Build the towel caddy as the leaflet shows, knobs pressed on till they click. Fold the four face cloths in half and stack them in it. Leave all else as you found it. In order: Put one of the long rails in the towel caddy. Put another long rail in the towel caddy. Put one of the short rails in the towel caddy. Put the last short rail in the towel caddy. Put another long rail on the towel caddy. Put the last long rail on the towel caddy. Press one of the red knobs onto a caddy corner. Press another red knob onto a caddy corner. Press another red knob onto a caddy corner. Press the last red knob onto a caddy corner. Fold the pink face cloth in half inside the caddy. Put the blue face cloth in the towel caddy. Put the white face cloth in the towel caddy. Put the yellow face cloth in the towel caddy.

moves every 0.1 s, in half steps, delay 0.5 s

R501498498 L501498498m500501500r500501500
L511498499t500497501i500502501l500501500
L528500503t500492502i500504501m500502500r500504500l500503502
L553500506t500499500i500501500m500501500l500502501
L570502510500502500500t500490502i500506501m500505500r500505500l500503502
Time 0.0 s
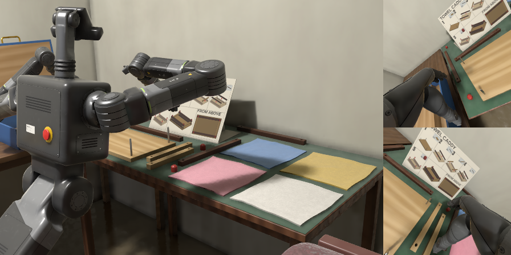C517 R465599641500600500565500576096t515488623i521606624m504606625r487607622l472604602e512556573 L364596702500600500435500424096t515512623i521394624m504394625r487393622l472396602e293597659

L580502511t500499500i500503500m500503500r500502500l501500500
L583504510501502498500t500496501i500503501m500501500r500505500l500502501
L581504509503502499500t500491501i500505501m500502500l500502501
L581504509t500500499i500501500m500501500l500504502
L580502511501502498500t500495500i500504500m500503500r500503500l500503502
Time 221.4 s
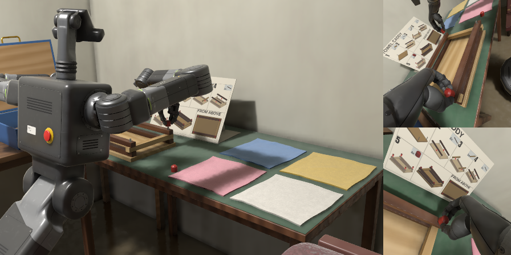C517 R471618669500600500577500563014t516532624i525562625m506560625r490543556l478541551e501561591 L378623689501600500400501493013t515469624i525441625m506441625r489457556l478459551e286568653

Lt500501499i500497500m500497500
Lt500507499i500491500m500490500r500501504l500500502
L501498498t500509500i500489500m500488500r500501503l500501503
Lt500506500i500488499m501491500r500502507l501502506
Li499495500r500501504
Ll500500503
Lr500500502l500500502
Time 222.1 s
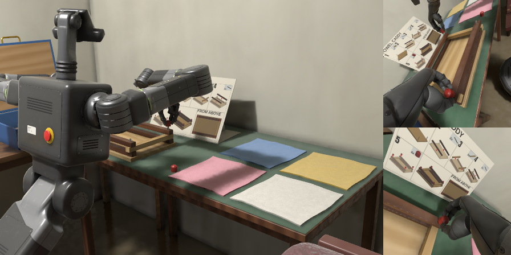C517 R471618669500600500577500563014t516532624i525562625m506560625r490543556l478541551e501561591 L378623689500600500400500493020t515473624i525438625m505438625r489457556l478459551e286568654

L501488498i499501500
L501474498r500500502l501501502
L499460497r500500502l501500501
L499456496l501500501
L501458496
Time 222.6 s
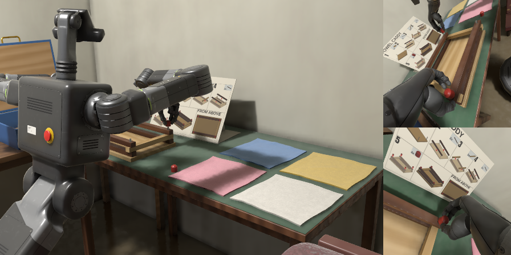C517 R471618669500600500577500563014t516532624i525562625m506560625r490543556l478541551e501561591 L378623689500600500400500493038t515480624i524426625m506427625r490459562l478460557e286568654

L501458498r500500501
L501466498
hold
Ri496482493
L501496498
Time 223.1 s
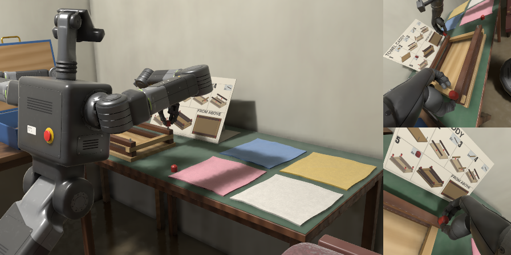C517 R471618669500600500577500563014t516532624i525562625m506560625r490543556l478541551e501561591 L378616689500600500400500493038t515480624i524427625m506427625r490459565l479461559e286568653

hold
hold
hold
hold
R501500498
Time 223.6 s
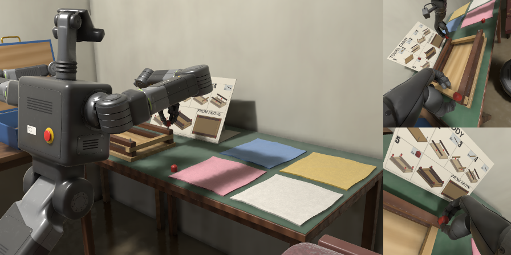C517 R471618669500600500577500563014t516532624i524563625m506560625r490543556l478541551e501561591 L378611689500600500400500493038t515480624i524427625m506427625r490459566l479461559e286568654

hold
R501502498
hold
R499502496
R499502496
R501504496
R501504498
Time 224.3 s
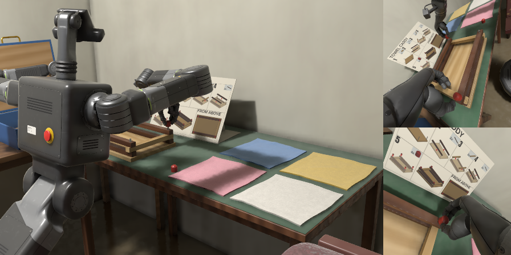C517 R471618669500600500577500563014t516532624i524563625m506560625r490543556l478541551e501561591 L378611689500600500400500493038t515480624i524427625m506427625r490459566l479461559e286568654

R501504498
R501504498
R501504498
R501504498
hold
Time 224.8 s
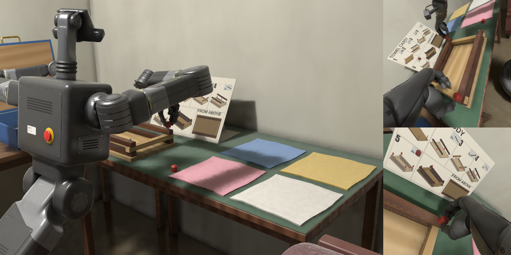C517 R471619669501600500577500563014t516532624i524563625m506560625r490543556l478541551e501562591 L378611689500600500400500493038t515480624i524427625m506427625r490459566l479461559e286568654

R501502496
hold
hold
hold
R501500498
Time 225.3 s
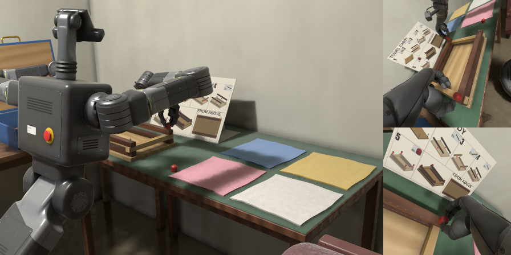C517 R471621669500600500577500563014t516532624i524563625m506560625r490543556l478541551e501563592 L378611689500600500400500493038t515480624i524427625m506427625r490459566l479461559e286568654

R501506498t502527489
R501512498
R501516496
R501522496
R501526496
R501530496
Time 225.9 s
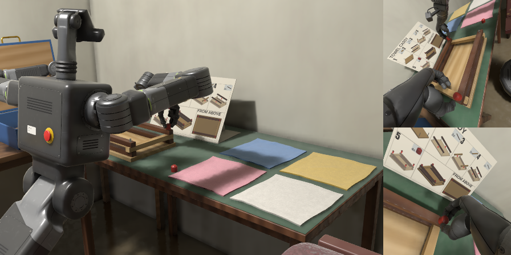C517 R471621669500600500577500563014t516532624i524563625m506560625r490543556l478541551e501563591 L378611689500600500400500493038t515480624i524427625m506427625r490459566l479461559e286568654

R501532496t502528489i498486496m500488495
R501534496
hold
R501524498
R501526498
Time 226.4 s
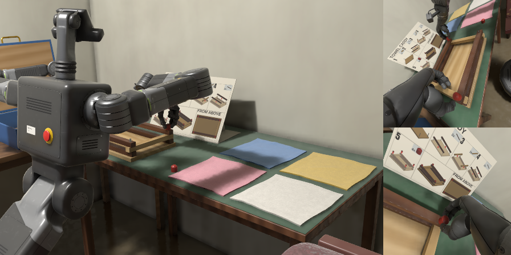C517 R471622669501600501577499563014t516531624i524562625m506559624r490543556l478541551e501564592 L377611689500600500400500493038t515480624i524427625m506427625r490459566l479461559e286568654

R501530498
R501532498
R501534498
R501536496
hold
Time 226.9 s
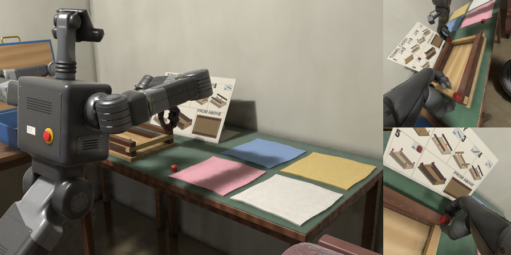C517 R471624669501600501577499563013t516532624i524562625m506557623r490543556l478541551e501565592 L378611689500600500400500493038t515480624i524427625m506427625r490459566l479461559e286568654

R499536496 L504500501
hold
R499538496
hold
hold
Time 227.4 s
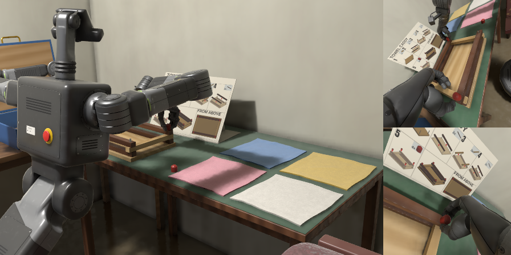C517 R471625669502600502577498563013t516531624i524561625m506556622r490543556l478541551e501565592 L377611689500600500400500493038t515480624i524427625m506427625r490459566l479461559e286568654

R499532496
R499526496
R499520496
R499516496
R499514496
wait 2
R499508496
R499502496
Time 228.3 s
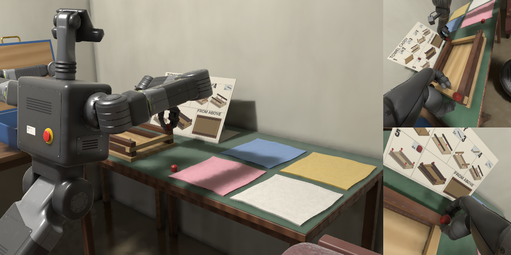C517 R471625669501600501577498563013t516531624i524561625m506556622r490543556l478541551e501565592 L378611689500600500400500493038t515480624i524427625m506427625r490459566l479461559e286568654

R499498497
R499494497
hold
hold
R501494498
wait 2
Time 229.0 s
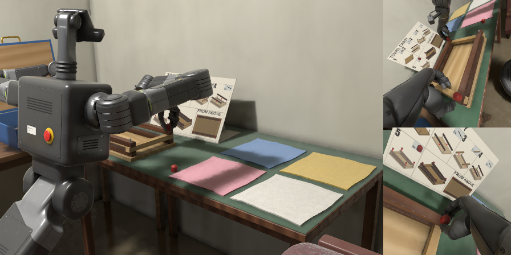C517 R471624669501600500577499563013t516531624i524562625m506557623r490543556l478541551e501564592 L378611689500600500400500493038t515480624i524427625m506427625r490459566l479461559e286568654

R501496498t501515496i498493498m500495498
Rt500501500i500500501m500499500
R499478496t500499500i500501500m500501500
R499458496t500499500i500502500m500502500
R499446497t500499499i500501499m500502499
R499452497t500498499i500502499m500502499
R501470498t499493500i500507500m500510501r500499502l500498502
Rt499491501i499509500m500512502r500498506l500498505
Rt499493500i499507500r500499504l501498505
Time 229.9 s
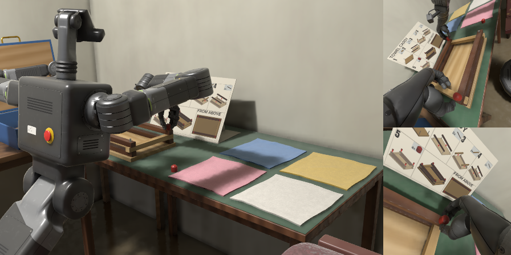C517 R471622669501600500577500563018t517529625i525564626m506559624r490543556l478541551e501563592 L378611689500600500400500493038t515480624i524427625m506427625r490459566l479461559e286568654

Rm501506501r500499507l500500503
Rl500500502
R502494492500504500500r500499505l500500502
R506484483500510500500r500500502l501499502
R510478470502520501500r500500501l501500502
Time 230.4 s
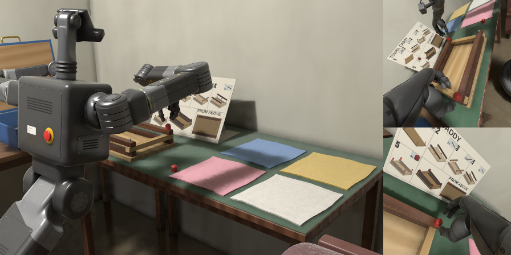C517 R471614669500600500577500563033t516522625i524572626m506569625r490541559l478539554e501559591 L378611689500600500400500493038t515480624i524427625m506427625r490459566l479461559e286568654

R512478456502528501500
R512484443499532502500
R511494434500532500500l500500501
R508502429500532500500e506474481
R507506427498534499500e500454479
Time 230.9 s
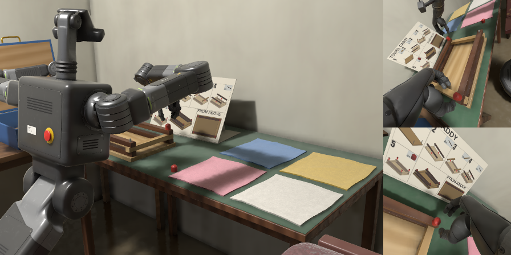C517 R471612667500600500580500560038t515520624i524573625m507573625r490540566l479539558e501558590 L378611689500600500400500493038t515480624i524427625m506427625r490459566l479461559e286568654

R507506427498534499500e497444478
R507506427498534499500e493442477
R507508427499534502500e492442474
R507506427499532502500e490454478
R507510427498532499500e495460477
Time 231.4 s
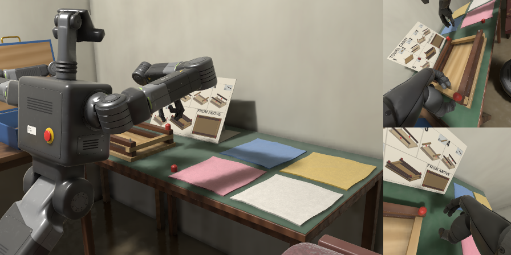C517 R474610652500600501594500535038t515520624i524573625m507573625r490540566l479539560e504554585 L378611689500600500400500493038t515480624i524427625m506427625r490459566l479461559e286568654

R507506427498534499500e496470480
R507508427498534499500
R507508427497534501500e509494478
R507508427499534502500e500478475
R507510427500534500500e500476475
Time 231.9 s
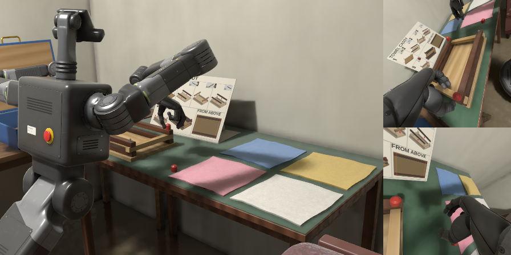C517 R476612633500600501600500506038t515520624i524573625m507573625r490540566l479539560e503541579 L378611689500600500400500493038t515480624i524427625m506427625r490459566l479461559e286568654

R506520430498532499500e506494483
R505538439498530499500e514516494
R503558451499524502500e512530508
R501572465499520502500
R499566477500514500500
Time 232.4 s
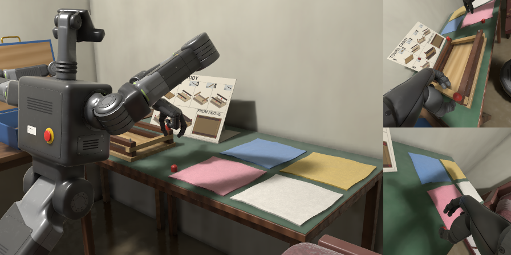C517 R477615615500600501597500475038t515520624i524573625m507573625r490540566l479539560e504535572 L378611689500600500400500493038t515480624i524427625m506427625r490459566l479461559e286568654

R499548485498508499500
R499528491500504500500
hold
hold
hold
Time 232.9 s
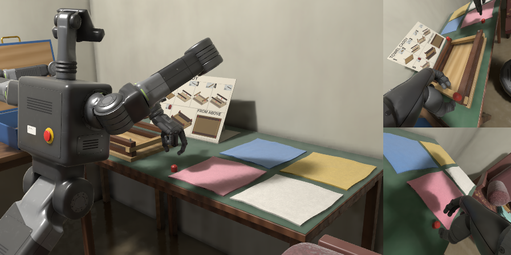C517 R478628602500600501589500454038t515520624i524573625m507573625r490540566l479539560e506539572 L378611689500600500400500493038t515480624i524427625m506427625r490459566l479461559e286568654

R501504498
R501508498
R501514498t500504500i500498500m500498500r500500499l500500499
R501516498t500501500i500499500m500499500r500500501l501500500
R501520498t500503500i500498500m500498500r499500500l500500499
R502520501t500499500i501500500m500501500r500500501l500500501
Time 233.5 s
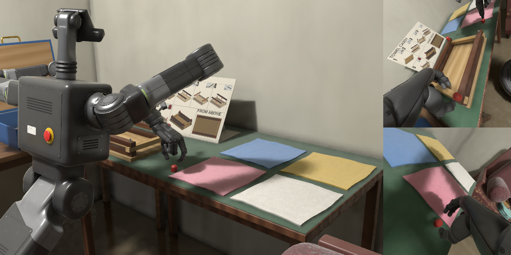C517 R478633601500600500588500452038t515520624i524573625m507573625r490540566l479539560e507544575 L378611689500600500400500493038t515480624i524427625m506427625r490459566l479461559e286568654

R502520501i500501500
R501518498i500501500m500501500
R501514498i499500500
R501508498i500499500
R501504498
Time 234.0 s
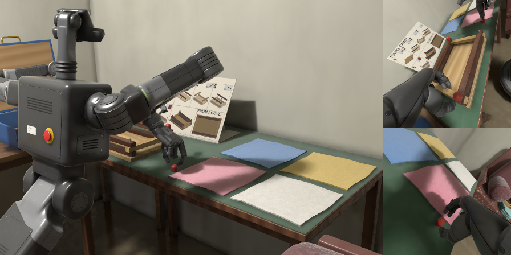C517 R478637601500600500588500452035t515522624i524572625m507572625r490540566l479539559e507547576 L378611689500600500400500493038t515480624i524427625m506427625r490459566l479461559e286568654

R501500498498500499500
hold
R501498498500500500500
hold
Rt500504500i500495500m500495500
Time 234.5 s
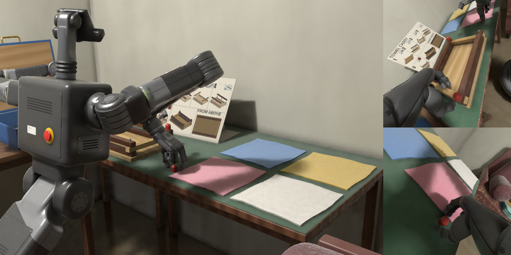C517 R478642601500600500588500452036t515521624i523572625m507572625r490540566l479539560e507550578 L378611689500600500400500493038t515480624i524427625m506427625r490459566l479461559e286568654

hold
Ri500495500m500495500
Rt500503501i500495500m500495500
Rt499503501i500495500m500495500
Rt499503500i500495500m500495500
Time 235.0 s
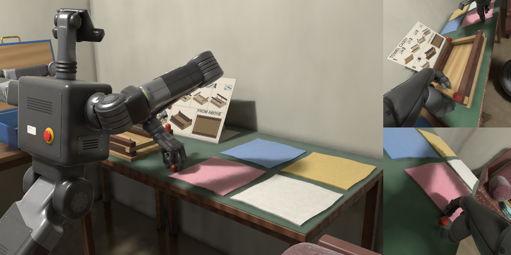C517 R478642601500600500588500452036t515521624i524572625m507572625r490540566l479539560e507550579 L378611689500600500400500493038t515480624i524427625m506427625r490459566l479461559e286568654

Rt500506500i500495500m500495500
Rt500506500i500494500m500495500
Rt500501500i500499500m500497500
Rt501511497i499494498m499495498r500500499l500500499
Rt502523492i498489496m499490495r500500497l501500497
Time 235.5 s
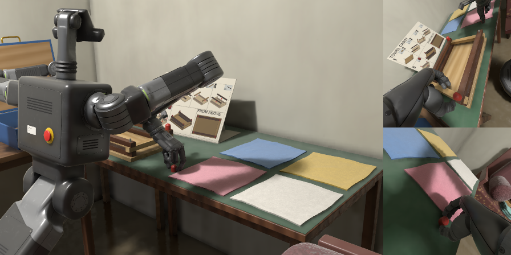C517 R478642601500600500588500452023t515526625i524564626m507565625r490540566l479539560e507550579 L378611689500600500400500493038t515480624i524427625m506427625r490459566l479461559e286568654

Rt504531487i497485494m499487493
Rr500500497
R501500498t504530488i497483494m499485493r500500497l501500497
Ri497482493
Rr500500497
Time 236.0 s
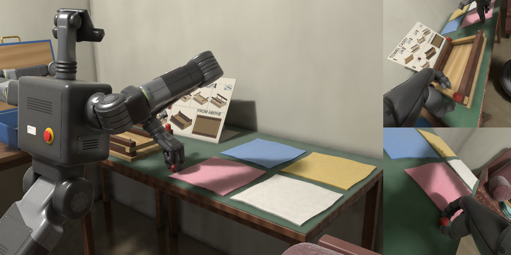C517 R478642601500600500588500452018t515528625i524561626m506561626r490540566l479539560e507550579 L378611689500600500400500493038t515480624i524427625m506427625r490459566l479461559e286568654

Rr500500497l500500498
hold
Rt503530488m501487494r500501497l500500498
R501498498
R501486498
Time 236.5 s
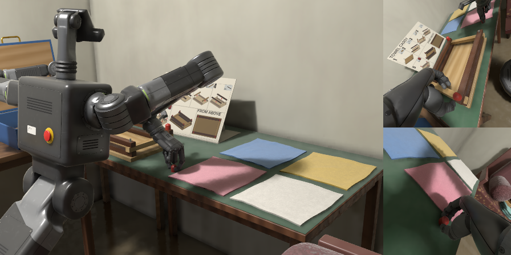C517 R478642601500600500588500452014t515531624i525560626m505559625r490540562l479539555e507550579 L378611689500600500400500493038t515480624i524427625m506427625r490459566l479461559e286568654

R500470500t503527490i496485494m499488494r499501498l500501499
R497450501500498500500t502522493i496487496m499491496
R492440504500496500500r499501499l500501499
R486438512500494500500r500502499l500501499e483454493
R477442518500490500500i497487495
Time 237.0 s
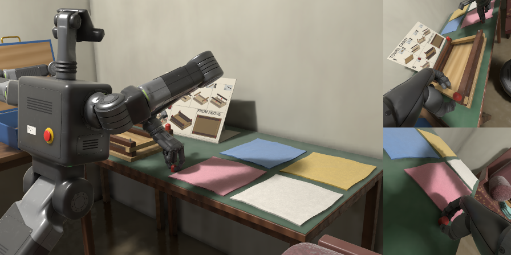C517 R478642601500600500588500452014t515530624i526560626m507559625r491541558l479539553e507550579 L378611689500600500400500493038t515480624i524427625m506427625r490459566l479461559e286568654

R471446524500488500500
R471448526500486500500
R469448526500486500500
R467452525502486501500
R461462529502484501500t504523492l500501500
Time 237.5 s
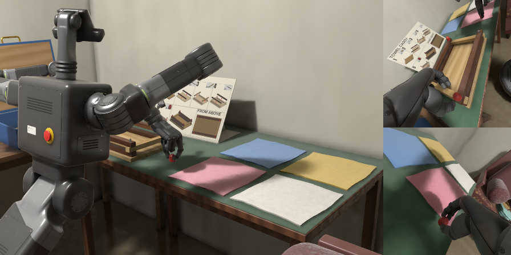C517 R476630603500600500589500454015t515530625i525560626m507559625r490542556l478540551e506542575 L378611689500600500400500493038t515480624i524427625m506427625r490459566l479461559e286568654

R455472534500482500500
R451486535500480500500
R447494535499480502500e457492543
R447498535499480502500
R447498535502480501500
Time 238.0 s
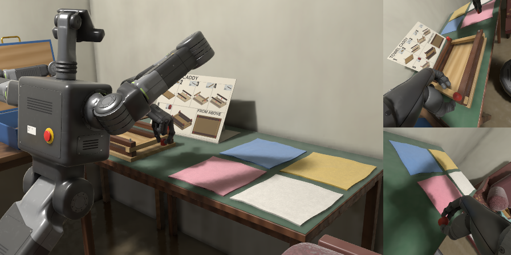C517 R468617609500600500594500465015t514530625i525560626m507559625r490543556l478541551e499534578 L378611689500600500400500493038t515480624i524427625m506427625r490459566l479461559e286568654

R447498533502480501500
R447498533500480500500
R447498535500480500500
R447502535500480500500e473534544
R449508534501480503500e485560548
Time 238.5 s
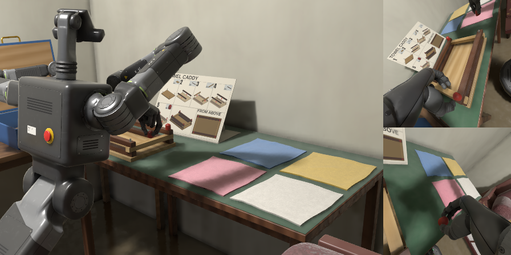C517 R455613619500600500598500481015t515530625i525560626m507559625r490543556l478542551e489531588 L378611689500600500400500493038t515480624i524427625m506427625r490459566l479461559e286568654

R455516530501482503500t503524491i496486494e484558543
R473522519t504527490i496484494m499489495e486544531
R490522505t504525491i496485494m499490495e496536520
R501514498t503522493i497486495m499491496
hold
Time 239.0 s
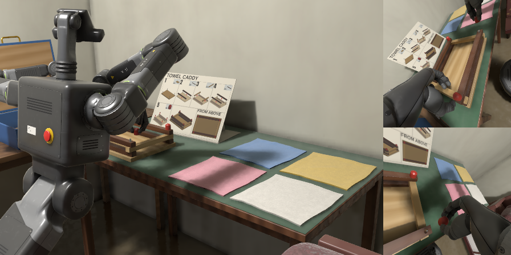C517 R441613628501600499600499499015t515530625i525560626m507559625r490543556l478542551e480534598 L378611689500600500400500493038t515480624i524427625m506427625r490459566l479461559e286568654

hold
hold
hold
hold
R500500500
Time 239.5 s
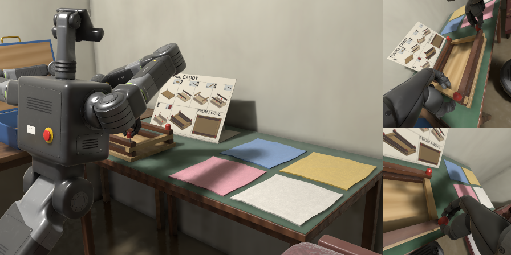C517 R435618633500600500600501507015t515530625i524560626m506559625r490543556l478542551e478545605 L378611689500600500400500493038t515480624i524427625m506427625r490459566l479461559e286568654

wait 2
R501500498e499508504
R501502498e504520506
R501504498e504526508
R501504498e506526506
R501506498 L501498498
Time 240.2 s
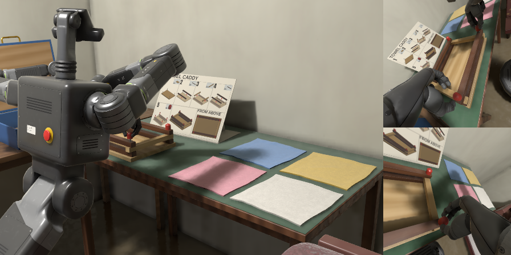C517 R435618633499600500600501507015t515530625i525560626m506559625r490543556l478542551e478545605 L378611689500600500400500493038t515480624i524427625m506427625r490459566l479461559e286568654

R501506498
R501506498t503524492i496484494
R501504498
R501504496
hold
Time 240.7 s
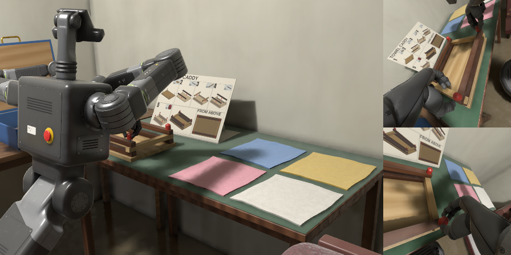C517 R435619633500600500600500507015t515530625i525560626m506559625r490543556l478542551e480550606 L378611689500600500400500493038t515480624i524427625m506427625r490459566l479461559e286568654

hold
Rt502526490i497483493m500490495
hold
Rt503529488i496481492m500488494
hold
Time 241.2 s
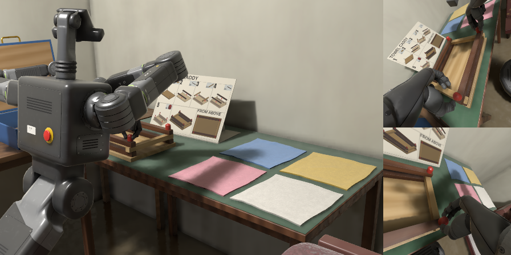C517 R435621633499600500600501507015t515530625i524561626m506559625r490543556l478542551e480551606 L378611689500600500400500493038t515480624i524427625m506427625r490459566l479461559e286568654

R501502498t503530488
R499508497
R499512497
R499516496
R499520496
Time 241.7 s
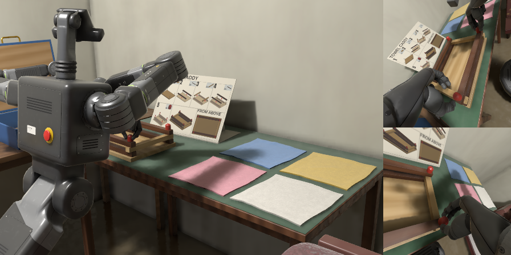C517 R435621633499600500600501507015t515530624i524561626m506559625r490543556l478542551e480551606 L378611689500600500400500493038t515480624i524427625m506427625r490459566l479461559e286568654

R499522496
R499524496i498484494m499487494
R499524496497498501500
R499524496
R499526496
